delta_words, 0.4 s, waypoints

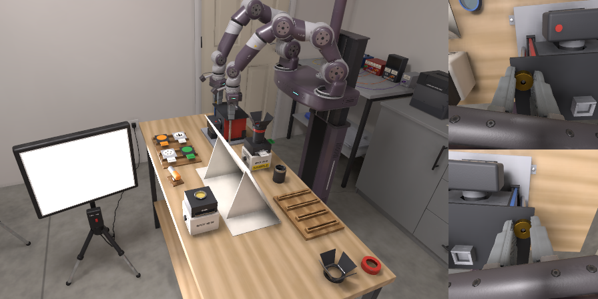R -9 640 1521, 0 100 1, -59 -1 81, 23. L 59 644 1356, 0 100 0, -12 0 99, 24. Base. Camera 810, 2 53 85, 100 -4 0

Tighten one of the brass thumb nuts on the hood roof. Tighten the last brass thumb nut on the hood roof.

R right 1 up 1 ccw 4 open 12 L right 0 ccw 4 open 15 B500500500
